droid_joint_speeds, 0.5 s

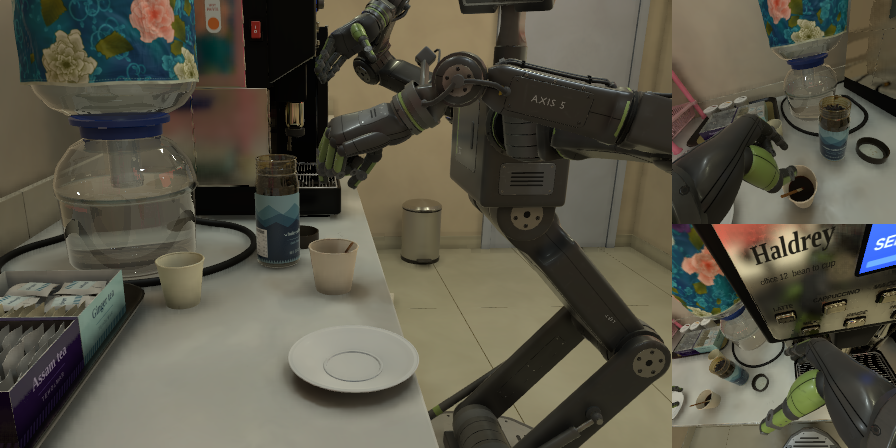R joints 112 45 -56 124 -84 90 -56, 353 -51 335, 5 74 -67, 93 -28 -23, 96, tips 15 -12 123, 21 106 124, 4 106 125, -13 107 122, -28 104 102. L joints 80 109 -63 124 104 -48 31, 381 375 178, 24 -43 -87, -97 -12 -20, 15, tips 15 -26 124, 15 -69 127, 6 -44 74, -10 -40 65, -21 -39 59. Torso joints 372. Camera 415 1186 345, -3 -96 -28, -100 4 0

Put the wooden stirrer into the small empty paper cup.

[0.00, 0.00, 0.00, 0.00, 0.00, 0.00, 0.00, 0.00, 0.000, 0.000, 0.000, 0.000, 0.000, 0.000, 0.000, 0.000, 0.000, 0.000, 0.000, 0.000, 0.000, 0.000, 0.000, 0.23, 0.00, -0.42, -0.31, 0.73, 0.02, -1.36, 0.83, 0.000, 0.000, 0.000, -0.001, 0.004, -0.003, 0.000, 0.000, 0.000, 0.000, 0.001, 0.002, 0.000, 0.000, 0.000, 0.000]
